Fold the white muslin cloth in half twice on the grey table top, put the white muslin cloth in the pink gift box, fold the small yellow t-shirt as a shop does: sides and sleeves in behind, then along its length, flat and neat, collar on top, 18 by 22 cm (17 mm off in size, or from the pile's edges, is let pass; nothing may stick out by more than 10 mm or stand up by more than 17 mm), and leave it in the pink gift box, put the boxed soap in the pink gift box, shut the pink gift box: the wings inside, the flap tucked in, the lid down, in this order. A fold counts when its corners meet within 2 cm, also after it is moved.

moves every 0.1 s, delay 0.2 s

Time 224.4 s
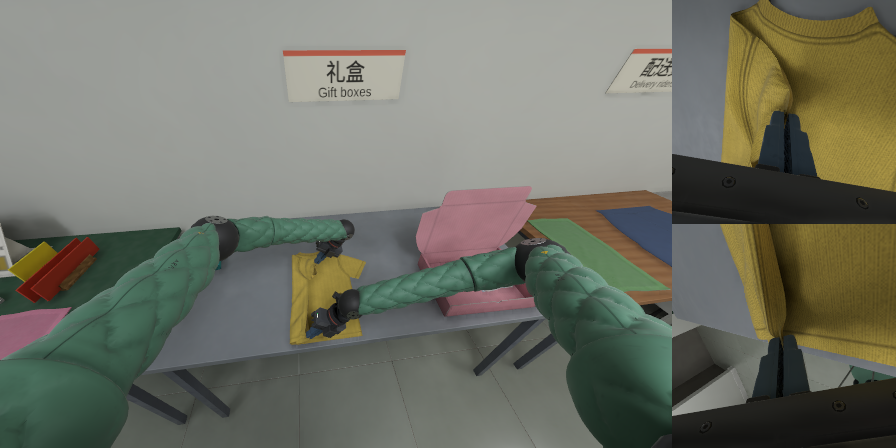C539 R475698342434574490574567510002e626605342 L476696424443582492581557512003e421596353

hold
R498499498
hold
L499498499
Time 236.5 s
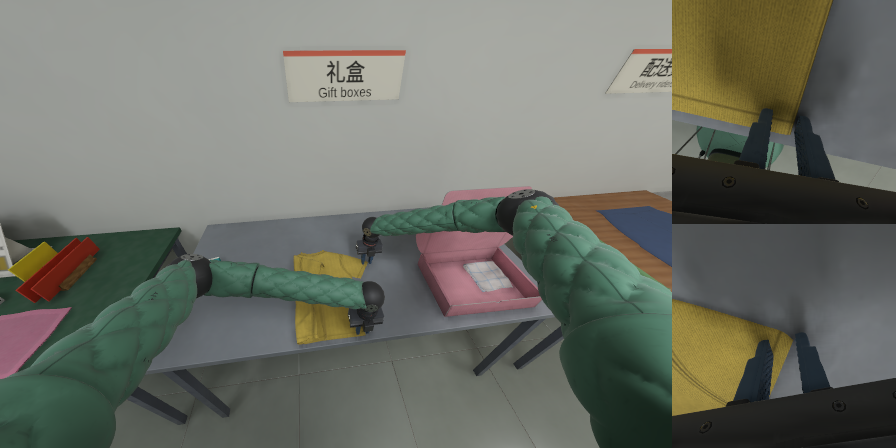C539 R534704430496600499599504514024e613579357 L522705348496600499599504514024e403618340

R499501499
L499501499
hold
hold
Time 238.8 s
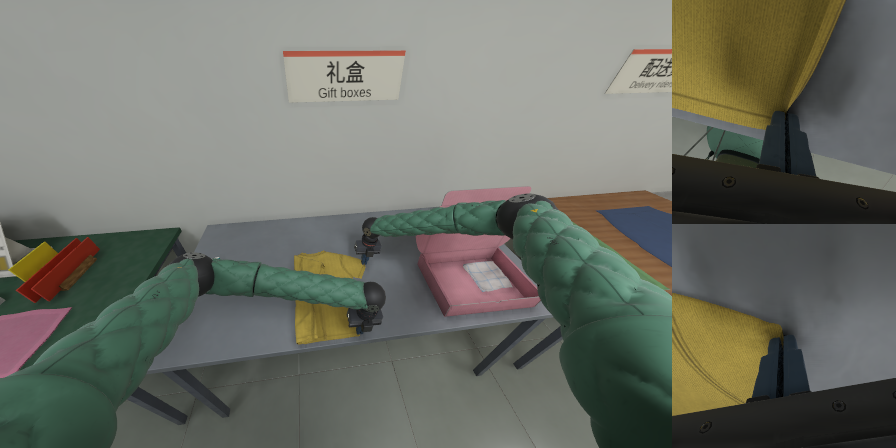C539 R532705430490600498599510514002e614581356 L520704348490599499598510514002e404617341

hold
hold
L499501499
hold
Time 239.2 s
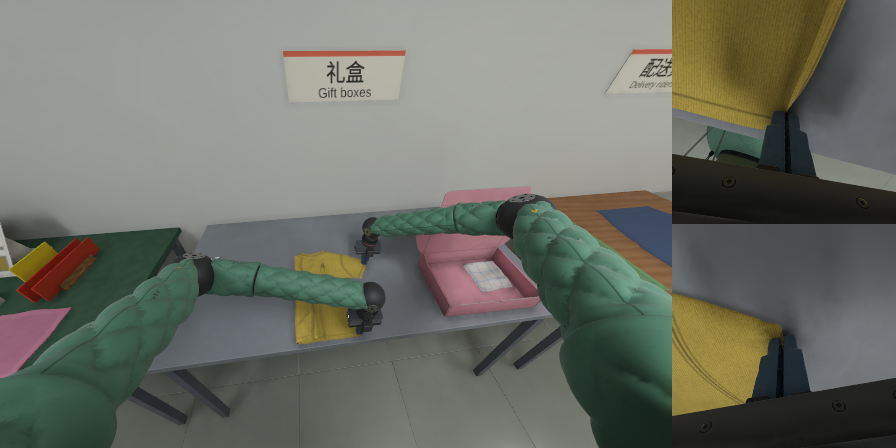C539 R532705430490600498599510514002e614581356 L520704348490599499598510514002e404617341

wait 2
R498495498500500499500 L498496498500500499500
R498489498500500497500 L498491498500500497500
R497484499501500496500 L498488499500500496500
R497483499501499497500 L498487499500500497500
R498488498 L498491498
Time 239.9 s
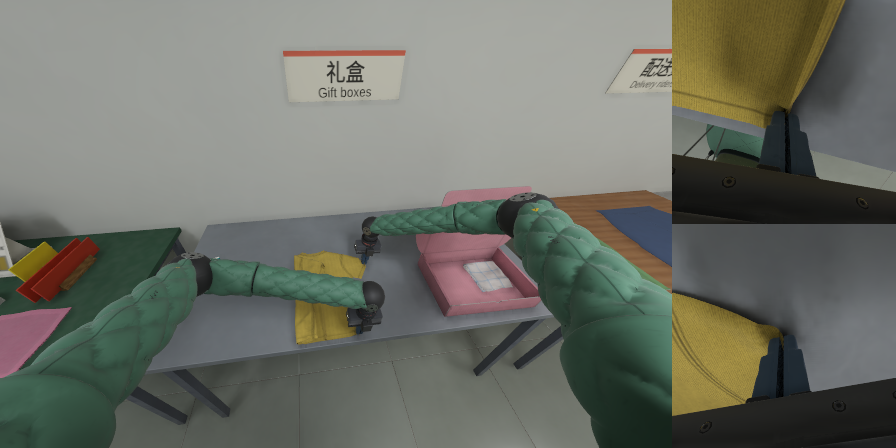C539 R531702430493600498599508514002e614579356 L519702348492600499599508514002e401616340

R500495498500500499500 L499496498
hold
hold
hold
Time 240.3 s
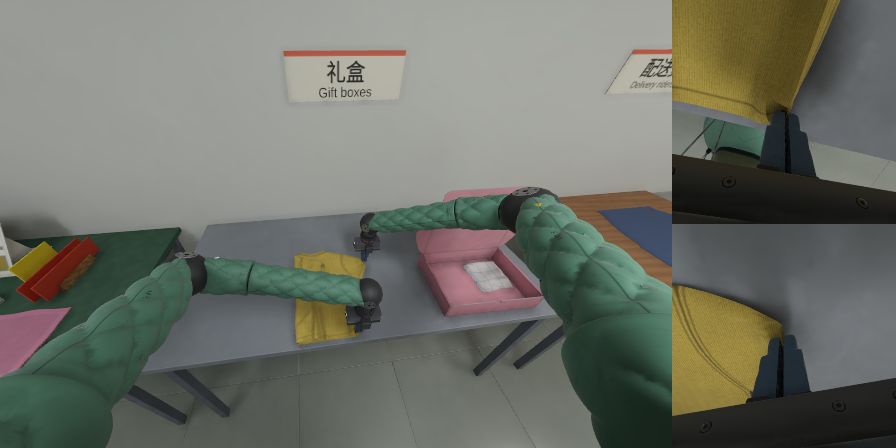C539 R531699430495600499599505514002e614577357 L520700348494600499599506514002e401615340

hold
L499499499501500499500
hold
R498495499 L499498499
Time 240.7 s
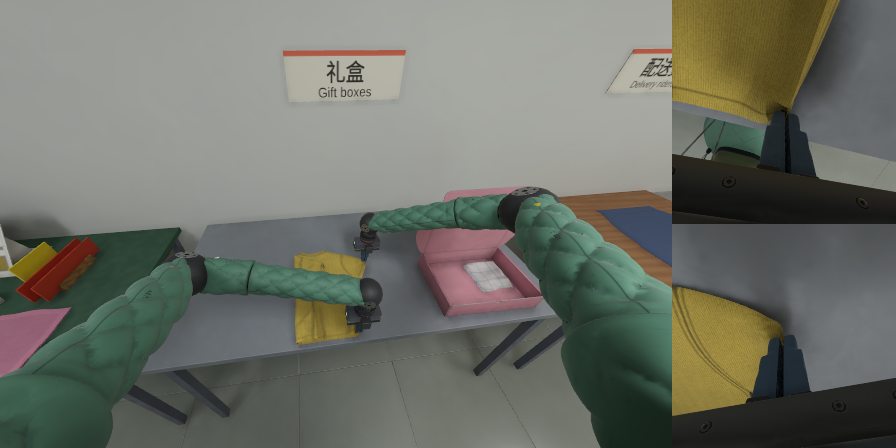C539 R531699430495600499599505514002e614577356 L519700348494600499599506514002e400615340

R496489498 L498495498
R492483498500500499500 L496493498500500499500
R489479498500500498500e487492507 L495492498500500498500
R485477497500500497500 L494491498501500497500
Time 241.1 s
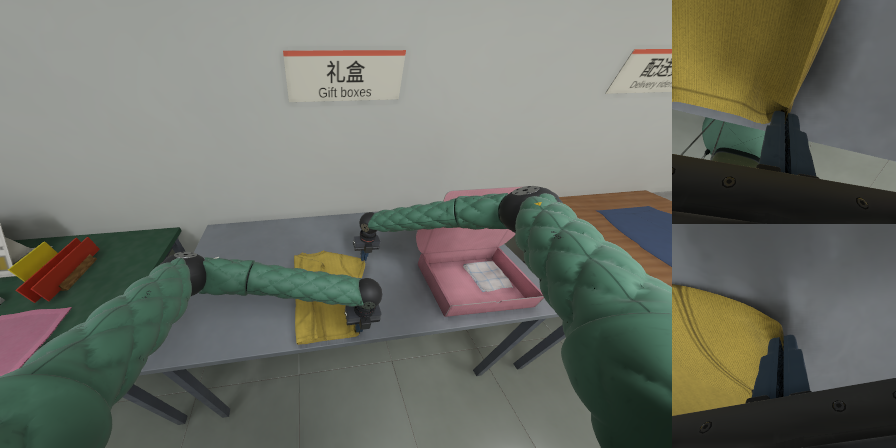C539 R530696430495600499599505514002e614575357 L519699348495600499599505514002e399615340

R484477497 L493491498501500497500
R484478497501500498500 L493492498
R484479497501500498500 L494492497500500498500
R483479497500500498500 L494493498500500497500
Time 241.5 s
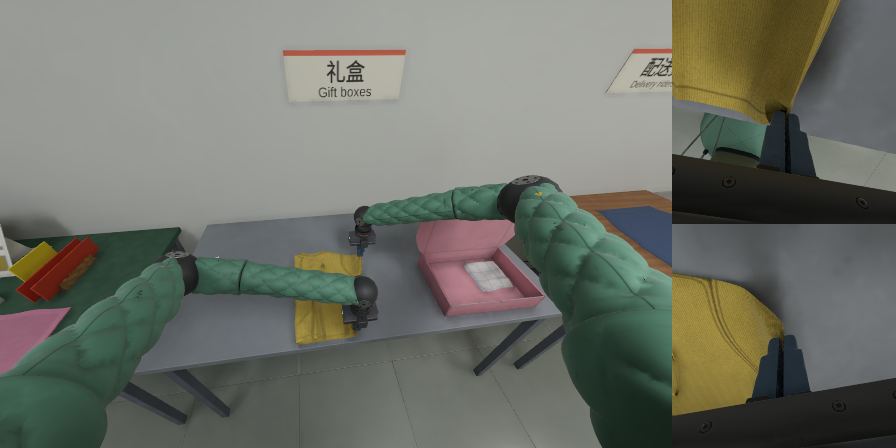C539 R525689429498600499599502514002e612570359 L517696347498600500599502514002e395614339

R482480497500500497500 L493494498501500496500e487496497
R481481496501500497500e477493510 L492494497501500496500
R480481496501500497500 L491493497501500496500
R480481497500500497500 L491494497500500496500
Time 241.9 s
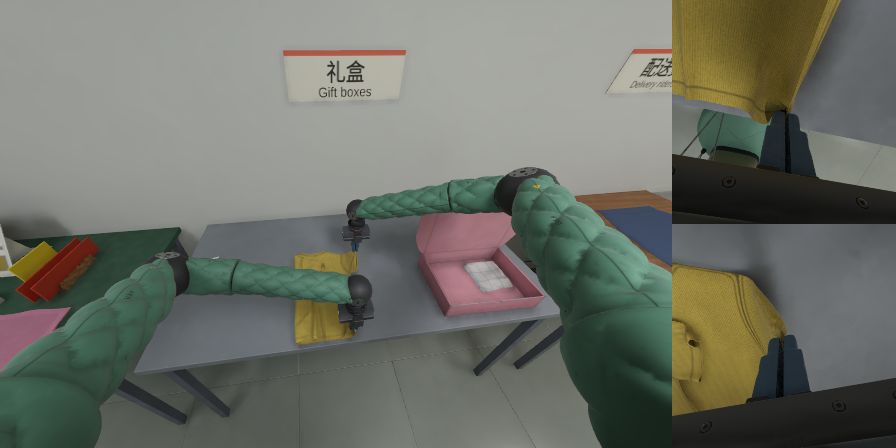C539 R518680428502600500599498514002e606564361 L514693347503600501599497514002e389612338

R480483496500500497500 L491494497500500496500
R479483497500500497500 L491495497501500496500
R478485496501500497500 L491495497501500496500
R477488496501500496500 L491496497501500496500
